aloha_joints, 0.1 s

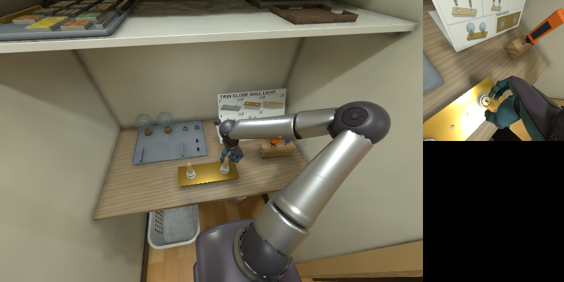R joints 52 48 70 117 113 -64 -58, 448 2 961, -13 40 -91, 32 -85 -42, 30, tips 16 25 124, 24 68 125, 6 71 125, -10 40 59, -21 40 54. Torso joints 729. Base. Camera 20 141 1612, 65 -10 -75, -15 -99 0
[0.914, 0.833, 1.230, 2.035, 1.964, -1.113, -1.005, 0.31, 0.016, 0.025, 0.124, 0.024, 0.068, 0.125, 0.006, 0.071, 0.125, -0.010, 0.040, 0.059, -0.021, 0.040, 0.054, 0.729, 0.000, 0.000, 0.000]

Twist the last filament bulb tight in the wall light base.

[0.824, 0.778, 1.142, 2.003, 2.146, -1.159, -0.437, 0.15, 0.016, 0.036, 0.121, 0.023, 0.063, 0.124, 0.005, 0.062, 0.122, -0.010, 0.040, 0.057, -0.021, 0.040, 0.053, 0.729, 0.000, 0.000, 0.000]
